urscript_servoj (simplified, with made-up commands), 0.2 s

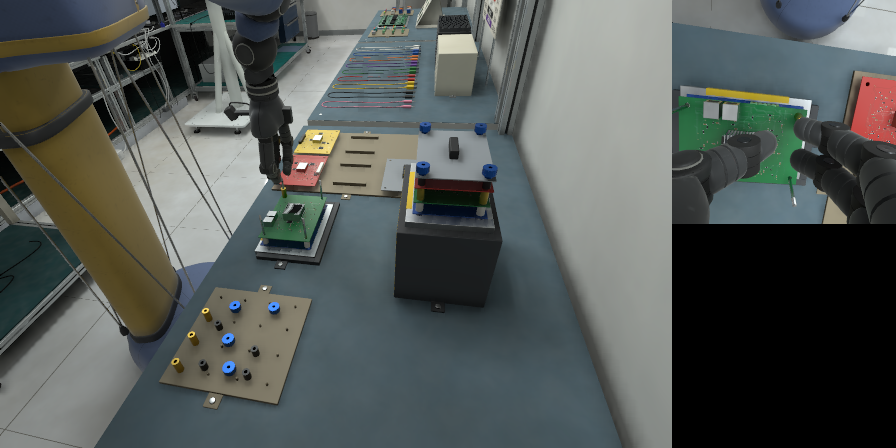R joints 79 61 -111 129 -65 -20 77, 482 -297 125, -2 9 -100, 24 97 8, 13, tips 0 -18 177, 15 18 178, -15 17 178. Torso joints 903. Base. Camera 571 -1028 538, 3 78 -62, 99 -10 -7
servoj([1.3844, 1.0613, -1.9347, 2.2567, -1.1303, -0.3518, 1.3523])
rq_move(234)
set_thumb([0.000, -0.018, 0.177])
set_index([0.015, 0.018, 0.178])
set_middle([-0.015, 0.017, 0.178])
set_torso([0.903])
set_base([0.000, 0.000, 0.0000])

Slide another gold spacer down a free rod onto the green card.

servoj([1.4174, 1.1670, -1.9697, 2.2815, -1.1245, -0.3368, 1.2443])
set_middle([-0.015, 0.016, 0.178])
set_torso([0.902])
set_base([0.000, 0.000, 0.0008])
